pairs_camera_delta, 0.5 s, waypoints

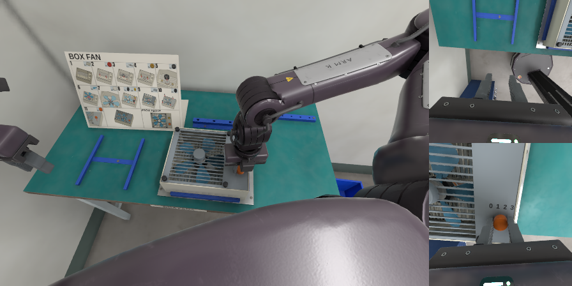R 82 81 575, 0 53 85, 100 -6 3, 27. L -378 49 388, -1 53 85, 99 10 -5, 33. Base. Camera 652, 0 -53 -85

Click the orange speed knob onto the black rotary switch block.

R: position x=-1 y=+2 z=+3 rotation rx=+0.0 ry=-0.2 rz=-0.5 grip=+15 | L: position x=+0 y=+0 z=+0 | base forward=+0 left=+0 turn_left=+0.0
